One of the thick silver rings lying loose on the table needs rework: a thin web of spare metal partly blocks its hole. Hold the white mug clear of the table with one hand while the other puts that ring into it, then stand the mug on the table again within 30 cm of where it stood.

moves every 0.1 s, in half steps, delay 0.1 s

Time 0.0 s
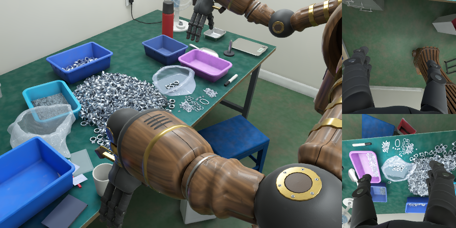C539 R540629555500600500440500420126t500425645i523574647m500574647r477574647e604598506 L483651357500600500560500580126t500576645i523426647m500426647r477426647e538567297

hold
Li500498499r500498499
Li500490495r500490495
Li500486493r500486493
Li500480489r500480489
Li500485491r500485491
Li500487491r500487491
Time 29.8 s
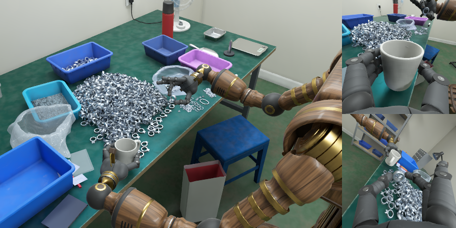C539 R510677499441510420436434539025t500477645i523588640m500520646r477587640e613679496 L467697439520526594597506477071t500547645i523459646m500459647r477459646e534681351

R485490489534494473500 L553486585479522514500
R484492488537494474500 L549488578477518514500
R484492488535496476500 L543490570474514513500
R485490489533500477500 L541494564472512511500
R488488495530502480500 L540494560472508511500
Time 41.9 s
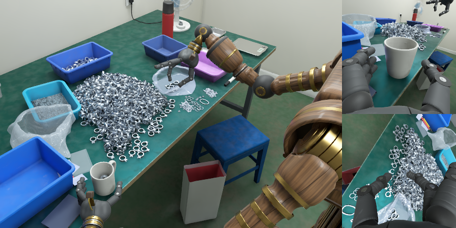C539 R513672523453575454413452511033t500474645i523603629m500525647r477602629e603664503 L449705404495513599600500505104t500562645i523440647m500440647r477440646e533675336

L504468420497508505500
L505468433497508505500
L504474451499506504500
L502484468499504502500
L502492485
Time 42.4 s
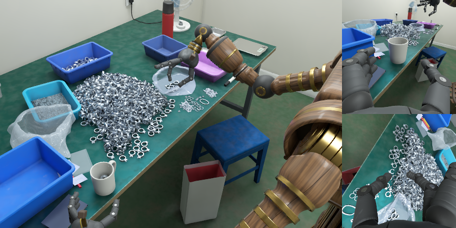C539 R513672523453575454413452511033t500474645i523603629m500525647r477602629e603664503 L450697384501515599600505499104t500562645i523440647m500440647r477440646e532667325

L501496496500502500500
hold
hold
hold
hold
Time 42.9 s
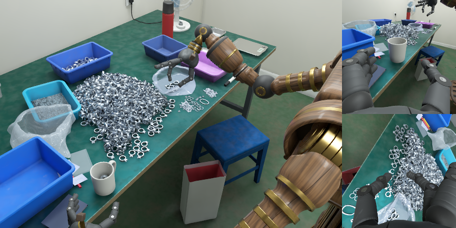C539 R513672523453575454413452511033t500474645i523603629m500525647r477602629e603664503 L450696382502515599600505497104t500562645i523440647m500440647r477440646e532666325

hold
hold
hold
hold
hold
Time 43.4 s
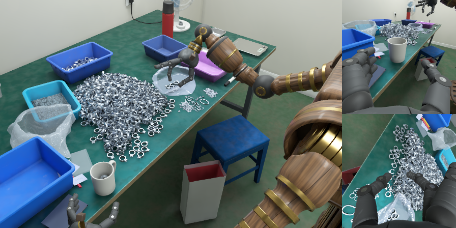C539 R513672523453575454413452511033t500474645i523603629m500525647r477602629e603664503 L450696382502515599600505497104t500562645i523440647m500440647r477440646e532666325

hold
hold
hold
hold
hold
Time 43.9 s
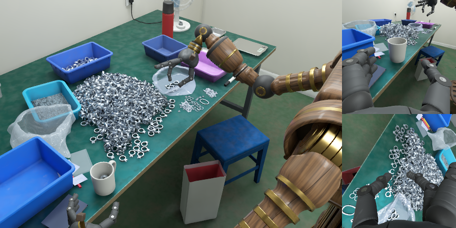C539 R513672523453575454413452511033t500474645i523603629m500525647r477602629e603664503 L450696382502515599600505497104t500562645i523440647m500440647r477440646e532666325

done
